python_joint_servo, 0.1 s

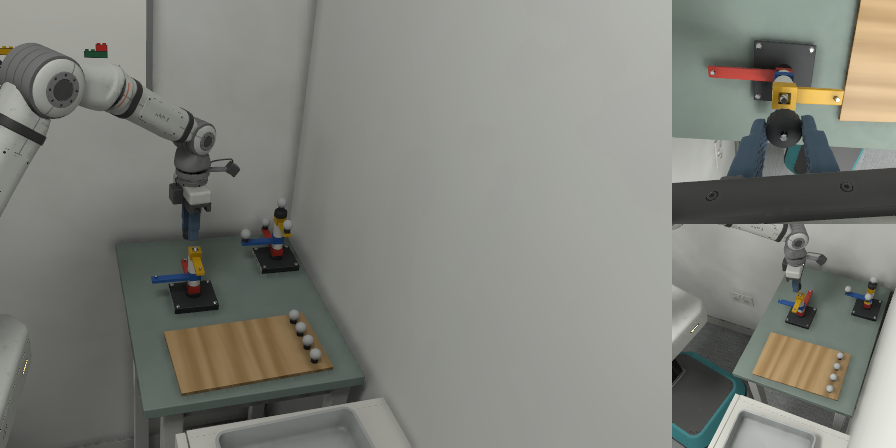R joints -45 31 93 0 57 -155, 463 395 189, 0 -1 -100, 33 -94 1, 30. Torso joints 492. Camera 438 -899 968, 23 84 -49, 97 -18 14
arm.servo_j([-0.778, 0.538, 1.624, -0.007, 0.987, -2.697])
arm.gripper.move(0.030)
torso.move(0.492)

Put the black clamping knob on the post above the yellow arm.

arm.servo_j([-0.773, 0.554, 1.615, -0.006, 0.979, -2.702])
arm.gripper.move(0.000)
